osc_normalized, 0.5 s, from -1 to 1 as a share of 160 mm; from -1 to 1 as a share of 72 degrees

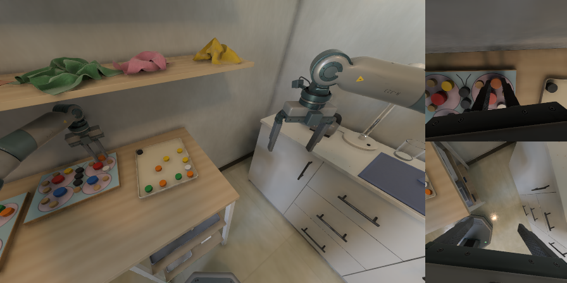R 515 -270 240, 0 0 -100, 0 -100 0, 128. L 644 591 41, 0 0 -100, 62 -78 0, 30. Base. Camera 140 2 585, 76 1 -65, 1 -100 0

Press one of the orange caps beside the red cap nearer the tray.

[0.000, 0.000, 0.000, 0.000, 0.000, 0.000, -1.00, -0.001, 0.001, -0.022, 0.000, 0.000, 0.000, 0.29, 0.000, 0.000, 0.000]
